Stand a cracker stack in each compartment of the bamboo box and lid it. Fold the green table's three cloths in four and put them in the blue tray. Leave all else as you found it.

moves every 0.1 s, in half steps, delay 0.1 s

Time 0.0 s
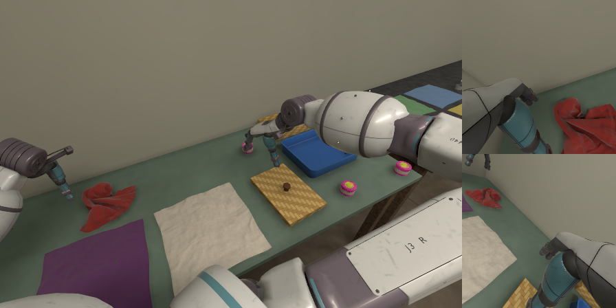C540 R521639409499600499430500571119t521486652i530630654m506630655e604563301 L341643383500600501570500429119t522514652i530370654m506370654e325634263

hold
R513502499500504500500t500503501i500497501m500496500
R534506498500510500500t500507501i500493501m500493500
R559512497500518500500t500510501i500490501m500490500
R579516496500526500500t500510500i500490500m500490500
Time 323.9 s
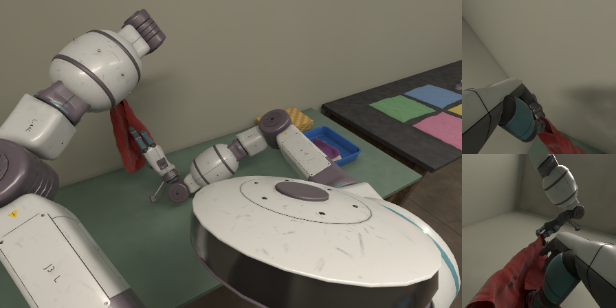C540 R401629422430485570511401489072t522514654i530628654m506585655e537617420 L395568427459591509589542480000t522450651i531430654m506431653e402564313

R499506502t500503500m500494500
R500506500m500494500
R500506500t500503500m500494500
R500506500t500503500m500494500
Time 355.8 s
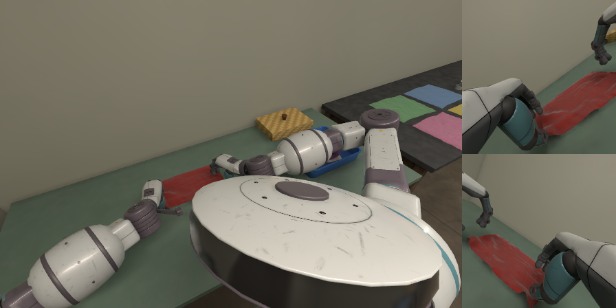C540 R477673415465591523440459569036t521530653i530586655m506586654e624617414 L421673388488591539527540413036t521470653i530414655m506414654e366625250

R489496517499484494500t500493500i500507500m500507500e507480497 L504496505496516500500t500505500i500494500m500494500
R484494525498478492500t500490500i500510500m500510500 L506494509492524502500t500509500i500491500m500491500
R481492530498472489500t500489500i500510500m500511500 L511494512490532501500t500511500i500490500m500489500
R478490534498468489500t500489500i500511500m500511500 L513492513490536501500t500511500i500489500m500489500
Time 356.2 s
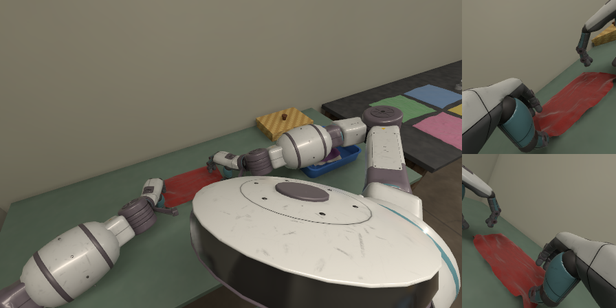C540 R475673419467593519430463561053t521522653i530595655m506595654e625614413 L422672390492593536515537408050t521477654i530407655m506407654e366621249

R478490534497466491500t500489500i500511500m500510500 L511490512490536501500t500511500i500489500m500489500
R477490533497466491500t500489500i500511500m500510500e485458505 L512490510488536500500t500511500i500489500m500490500e503452514
R477490533498468489500t500489500i500510500m500511500e474450507 L513490513488536500500t500511500i500490500m500490500e503446518
R477490533498468489500t500489500i500510500m500511500e467444507 L512492515488536500500t500511500i500490500m500489500e504448524
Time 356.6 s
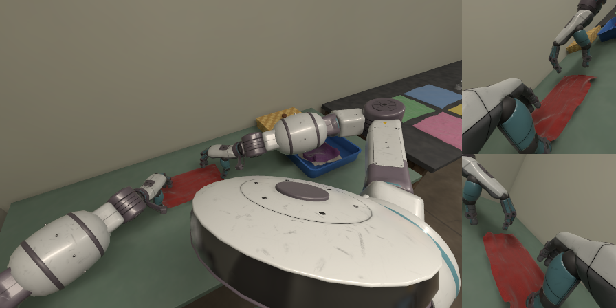C540 R470671425471595509415470542080t521508653i530609655m506608654e623607414 L425671392500596529490529405077t521491654i530393655m506393654e366613250

R477492533498468489500t500489500i500510500m500511500e461446508 L513494513488534500500t500511500i500489500m500489500e507450533
R475490536498468489500e457462511 L514492516490534501500t500509500i500492500m500491500e507454530
R474490533498468489500e457488515 L514492516490536501500m500495500e506466539
R472496529498468489500e453504517 L514496519490536501500e506486539
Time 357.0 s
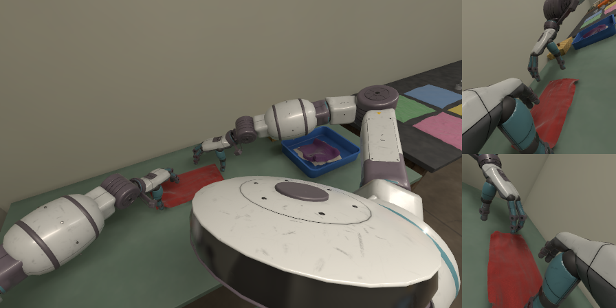C540 R465669432478598502405478522105t521495653i530620655m506620654e615597416 L428669394505598522466522409103t521504654i530380655m506380655e367603256

R468500524499468490500e448510519 L516498520489536502500e505502544
R462502518501468491500 L516502520491536503500e507514552
R457504515502468489500 L518500521491536503500
R455506511504468491500 L516504522492536505500
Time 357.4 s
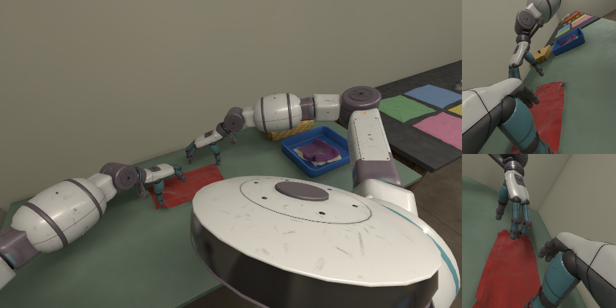C540 R459669437485599498401485499105t521495653i530621655m506621654e604598420 L432669398507599513442515420105t521505654i530380655m506379655e368602266

R452508512504468491500 L517506525492536505500
R451512509504468491500 L519508526491534506500
R446514506505468489500e411512512 L523510531493534507500e522510573
R437522495505470489500e402512508 L528516534493534507500e526512578
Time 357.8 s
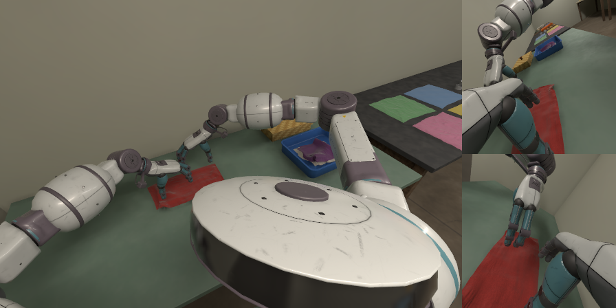C540 R449671439493600497403493475105t521495653i530621655m506621654e588604424 L435670403505600505423508436105t521505654i530380655m506379655e371607279

R430532483505474492500e400512504 L533526538493534507500e531514584
R436548478505482492500e413518501 L538544541496528507500e534520581
R449554479503488495500e432520499 L538556541496520507500e533524574
R471552486502494497500 L526556526e521526545
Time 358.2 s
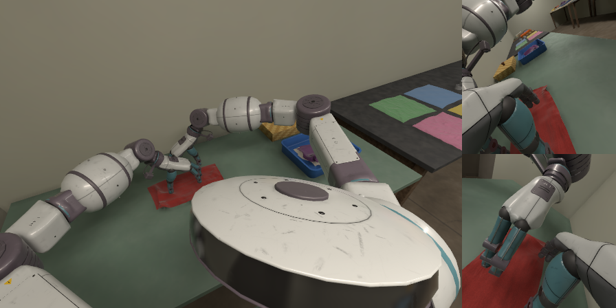C540 R435679436500600500409500459105t521495653i530621655m506621654e568606425 L442677411501600500411501455105t521505654i530380655m506379655e377610296

R491540496 L510544511501502503500e508520517
R501522498 L500522500e500508500
hold
hold
